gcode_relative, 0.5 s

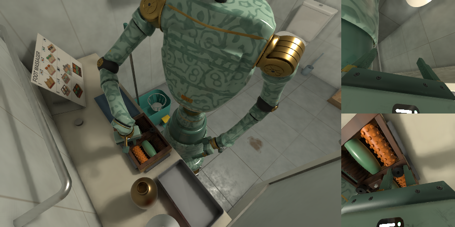R 413 -147 830, 0 -1 -100, 79 -61 0, 29. L 175 135 635, 46 -61 -64, 89 29 36, 110. Base. Camera 618 162 1606, -50 -25 -83, -53 85 6

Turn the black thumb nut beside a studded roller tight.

T1 G91 G1 X0.0 Y0.0 Z0.0 A0.3 B-0.4 C-55.7 S14.9
